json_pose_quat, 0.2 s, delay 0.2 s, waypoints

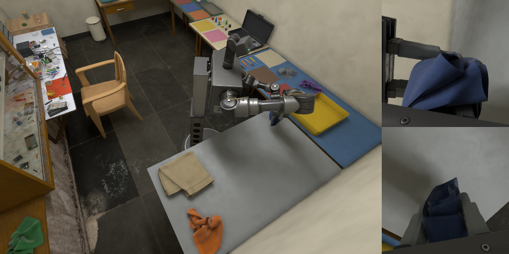R 484 -89 900, 0 1 -100, -99 11 0, 39. L 487 -79 904, -12 -98 -14, 2 14 -99, 11. Base. Camera -115 -977 2038, -3 56 -83, 100 7 1
{"right": {"position": [0.484, -0.089, 0.900], "rotation": [0.001, -0.667, 0.745, 0.003], "gripper": 0.039}, "left": {"position": [0.487, -0.079, 0.904], "rotation": [0.037, -0.048, -0.754, 0.654], "gripper": 0.011}, "base": [0.000, 0.000, 0.000]}

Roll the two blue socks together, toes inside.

{"right": {"position": [0.484, -0.090, 0.899], "rotation": [0.005, -0.665, 0.747, -0.002], "gripper": 0.038}, "left": {"position": [0.488, -0.072, 0.906], "rotation": [0.033, -0.050, -0.753, 0.655]}, "base": [0.000, 0.000, 0.001]}
